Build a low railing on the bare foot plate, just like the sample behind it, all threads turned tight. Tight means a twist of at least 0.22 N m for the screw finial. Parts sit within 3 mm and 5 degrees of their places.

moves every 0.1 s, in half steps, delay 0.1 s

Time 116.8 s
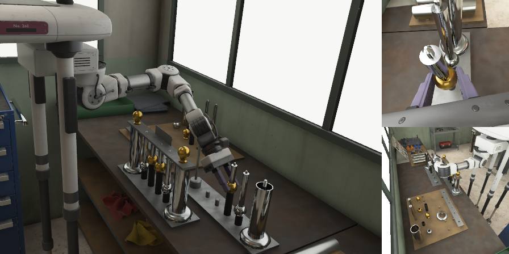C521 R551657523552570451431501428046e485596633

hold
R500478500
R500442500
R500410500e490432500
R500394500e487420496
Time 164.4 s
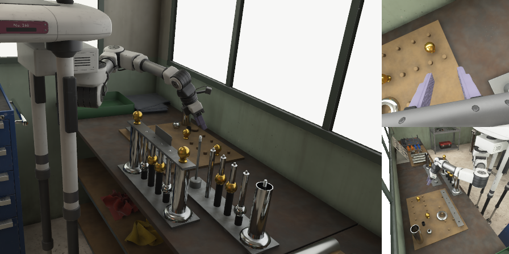C521 R527642624547586518535500406044e422586662

R489532602504502491500
R487532601504502491500
R487532601504502491500
R487532601504502491500
R487532601504502491500
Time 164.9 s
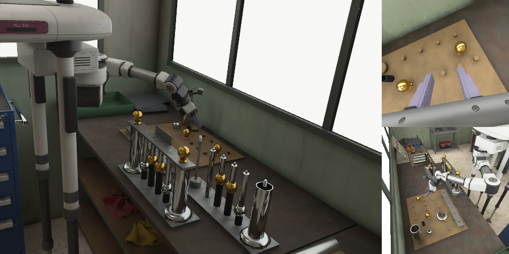C521 R524651651555581519533500406044e404596662

R487532601504502491500
R487532601504502491500e471526493
R487532601504502491500e475524493
R487532601504502491500e483524495
R488532599504502491500
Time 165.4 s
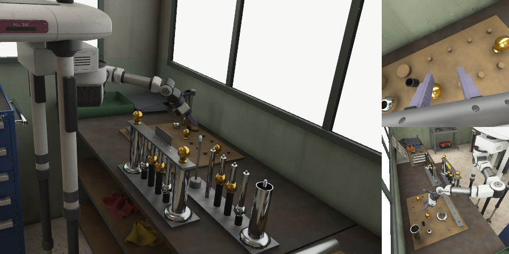C521 R521660678562576521531501405044e394603660

R489528594504502491500
R489526579501502492500
R493520562501502494500
R496510534
R500502512502500498500
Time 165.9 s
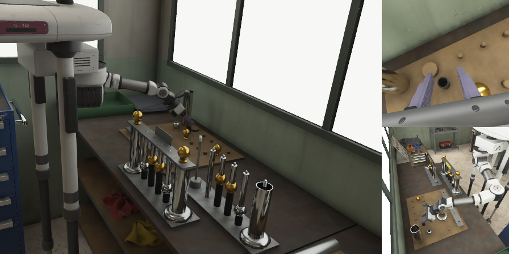C521 R518667701568571521529500404044e393610659

hold
hold
hold
hold
R498530498
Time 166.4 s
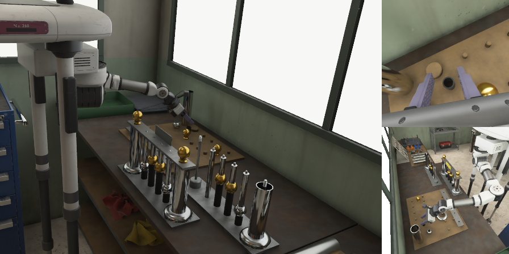C521 R518667703568570521529501404044e393611659

R498556498
R500560500
R500544502
R498524500
hold
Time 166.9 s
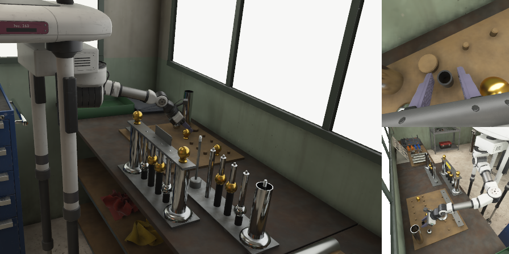C521 R518679703568570521529501404044e394617659

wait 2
R500500500500500500460
R500500500500500500460
R500500500500500500460
hold
R500500500500500500460
hold
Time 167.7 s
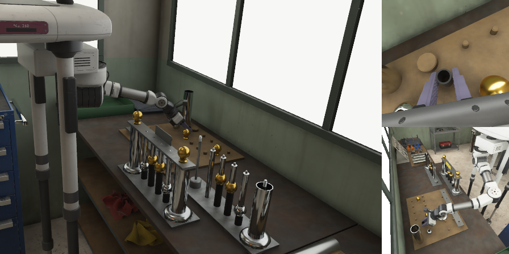C521 R517679702568570521529501404024e394618659

hold
hold
R500488500
R500466500
R502440490500508502500
R505422474500520502500
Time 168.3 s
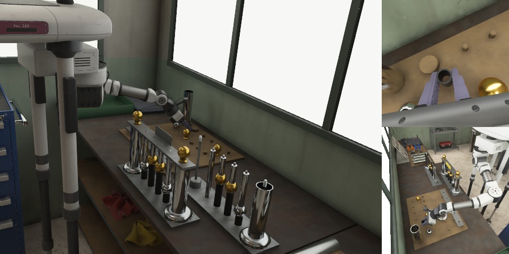C521 R517675702568570521528501404024e394616659

R507426450499530504500
R510444423499536504500
R511460406499540504500
R510468402499540504500
R510468402499540506500
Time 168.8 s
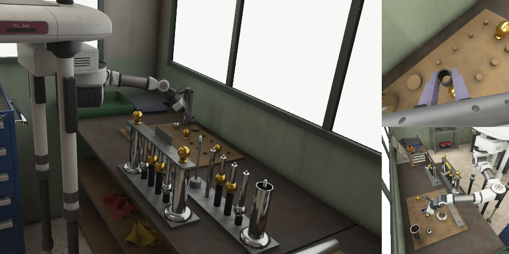C521 R520659685569573501499502400024e392608659

R510470402499540506500
R510470402499540504500
R508470402499540504500
R508468402501538504500
R508468402501538504500
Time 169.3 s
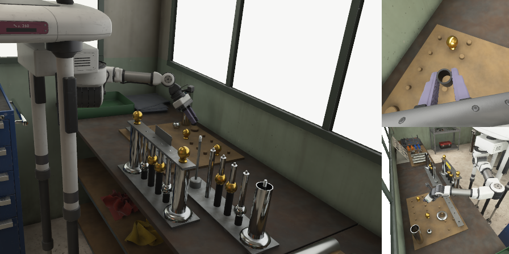C521 R522651658561576477464501407024e395606660

R507468404501540504500
R507470406501540504500
R507470404503538505500
R506470403504538503500
R506468403502540502500
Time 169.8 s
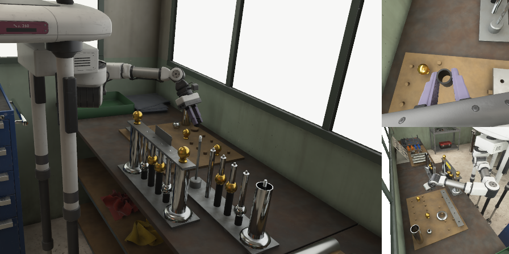C521 R524643633546579460434501425024e404602662

R505468405502540502500
R507468408504538503500
R507470408504538503500
R505468405504538503500
R505470407504538503500
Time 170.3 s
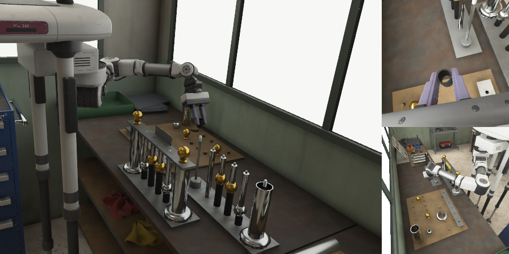C521 R525635607528581449411501454024e420598663

R505468407504540503500
R504468409504540501500
R506468410504538501500
R506470410504538501500
R507472408504538501500
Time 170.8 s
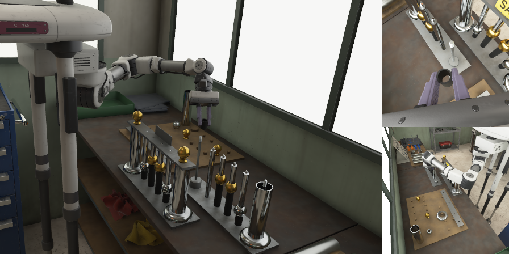C521 R527626583507584446401500488024e442593660

R505476407504538499500
R505488407504538499500
R505502407504538499500
R507514408504538499500
R506522410504538499500
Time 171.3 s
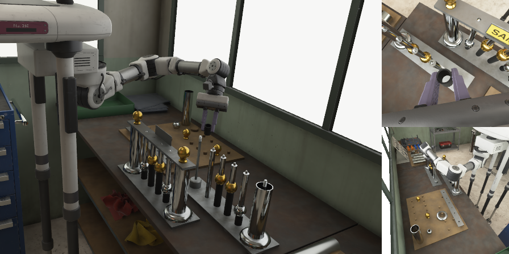C521 R528623558489586450403501523024e465589648

R507524420502534498500e572500440
R506520434502528498500
R504512456502518498500
R502506480500508500500
R501502496
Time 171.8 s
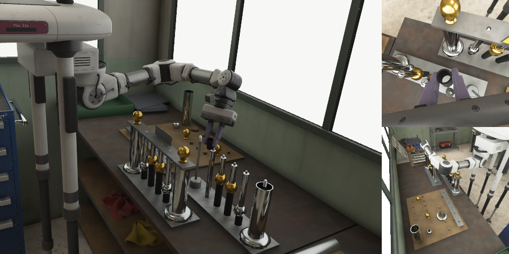C521 R529628540478588457412500547024e483589634

hold
hold
R512508523
R523518541
R518520534
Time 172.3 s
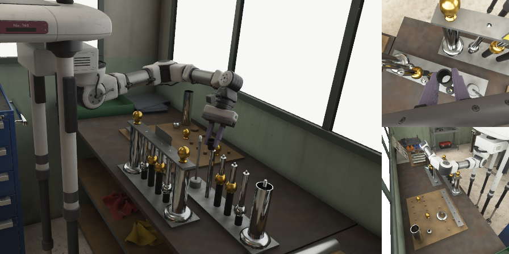C521 R531629543478587457412501547024e483590634

R506516513
R503510505
R504504509
R504502509487500506500
R501502504473500513500
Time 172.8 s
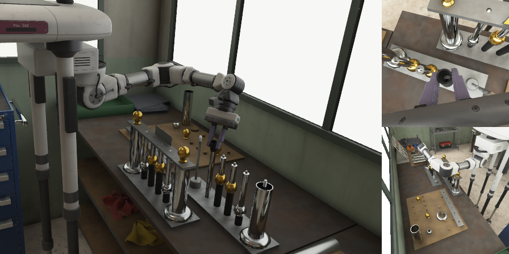C521 R533632547477587456412500547024e482592636

R502506500466500518500
R500506500468500517500
R500504500480500511500
hold
R500500500
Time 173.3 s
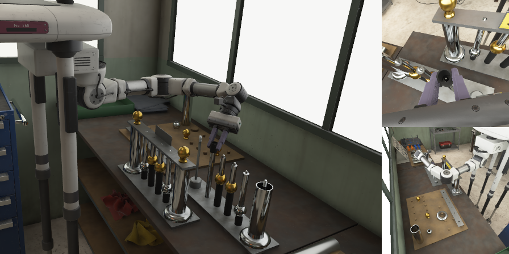C521 R533634548467571437412501547024e480606638

hold
R500508500
R500542500
R500578500
R500600500
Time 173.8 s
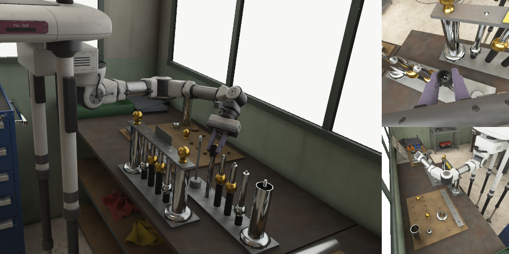C521 R533640548467571438412500547024e480608638

R500606500
R498606500
R500604500e495544493
R500596500
R500584500
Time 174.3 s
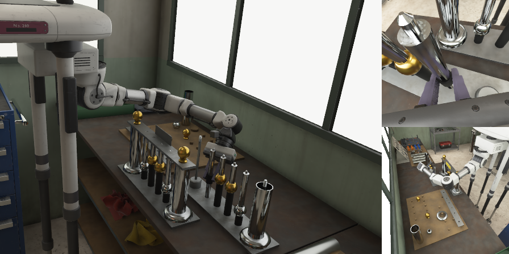C521 R533667548467571437412500547024e478621637

R500564500
R500544500
R500524500
hold
hold
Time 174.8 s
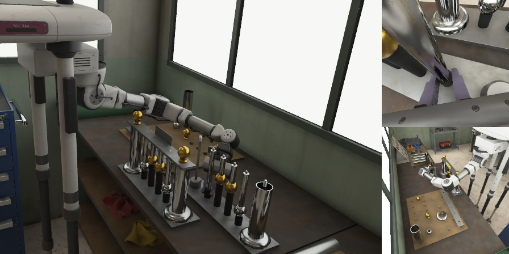C521 R533680548467571437412501547024e477628635

R500502500500500500526
hold
hold
hold
hold
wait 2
